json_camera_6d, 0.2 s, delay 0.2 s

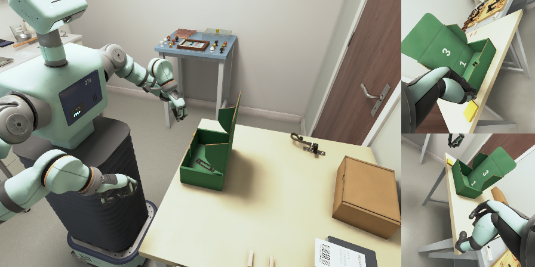R -217 177 642, -1 77 63, 87 -31 38, 21, tips 14 16 90, 14 63 91, 5 37 62. L -89 -61 944, -1 77 63, -76 -42 50, 0, tips 12 -33 105, 18 -42 105, 3 -42 105. Base. Camera 677, 1 -77 -63
{"right": {"position": [-0.217, 0.177, 0.642], "rotation": [-0.489, -0.556, 0.672, 0.872, -0.305, 0.383], "gripper": 0.021, "thumb": [0.014, 0.016, 0.090], "index": [0.014, 0.063, 0.091], "middle": [0.005, 0.037, 0.062]}, "left": {"position": [-0.089, -0.061, 0.944], "rotation": [-0.655, 0.474, -0.588, -0.756, -0.421, 0.501], "gripper": 0.000, "thumb": [0.012, -0.033, 0.105], "index": [0.018, -0.042, 0.105], "middle": [0.003, -0.042, 0.105]}, "base": [0.000, 0.000, 0.000]}

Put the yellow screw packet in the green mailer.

{"right": {"position": [-0.216, 0.177, 0.643], "rotation": [-0.489, -0.556, 0.672, 0.872, -0.305, 0.383], "gripper": 0.022, "thumb": [0.014, 0.016, 0.090], "index": [0.014, 0.063, 0.091], "middle": [0.005, 0.037, 0.061]}, "left": {"position": [-0.033, -0.073, 0.977], "rotation": [-0.482, 0.556, -0.678, -0.876, -0.311, 0.367], "gripper": 0.056, "thumb": [0.013, -0.004, 0.104], "index": [0.018, -0.075, 0.106], "middle": [0.003, -0.073, 0.105]}, "base": [0.000, 0.000, 0.000]}
